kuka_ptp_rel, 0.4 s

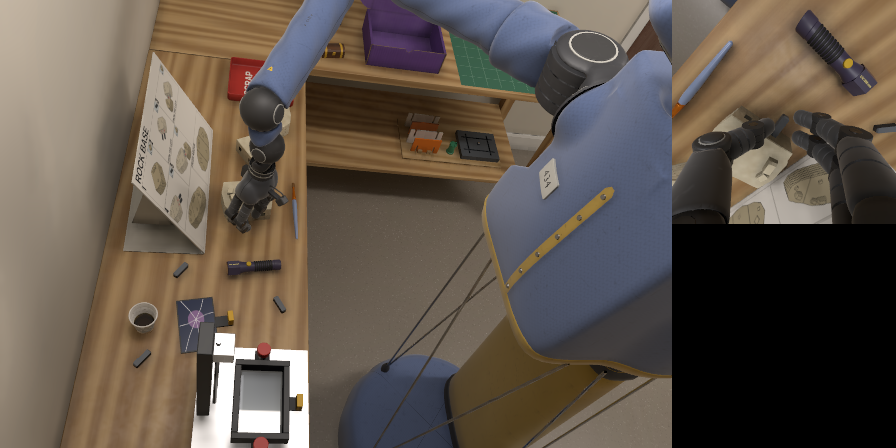R joints 82 54 -110 114 -65 -19 103, 633 -325 64, 7 -1 -100, 72 69 5, 23, tips 0 -24 177, 15 22 178, -15 22 178. Torso joints 850. Base. Camera 722 578 1290, -20 -58 -79, -98 9 18

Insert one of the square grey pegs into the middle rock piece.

PTP_REL {A1 3.31, A2 5.26, A3 -0.89, A4 4.15, A5 3.14, A6 -2.93, A7 -20.48}
GRIP(95.7)
SET_thumb({thumb_x 0.0, thumb_y -33.5, thumb_z 0.6})
SET_index({index_x 0.0, index_y 34.1, index_z 0.2})
SET_middle({middle_x 0.0, middle_y 33.6, middle_z 0.2})
